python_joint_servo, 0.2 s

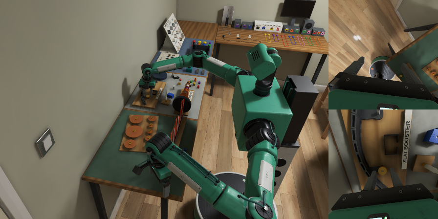R joints 86 52 -95 70 -90 82 109, 692 -455 55, 0 0 -100, -100 2 0, 40. L joints 119 74 -100 106 103 -105 66, 499 455 285, 0 0 -100, 55 -84 0, 110. Torso joints 576. Base. Camera 424 1045 1116, 8 -78 -62, -99 -10 1
right.servo_j([1.508, 0.899, -1.656, 1.217, -1.564, 1.431, 1.910])
right.gripper.move(0.040)
left.servo_j([2.081, 1.296, -1.751, 1.845, 1.790, -1.831, 1.146])
left.gripper.move(0.110)
torso.move(0.576)
base.move(0.000, 0.000, 0.000)

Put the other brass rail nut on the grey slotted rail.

right.servo_j([1.597, 0.931, -1.687, 1.345, -1.537, 1.482, 1.810])
left.servo_j([2.089, 1.293, -1.746, 1.839, 1.796, -1.842, 1.146])
torso.move(0.570)
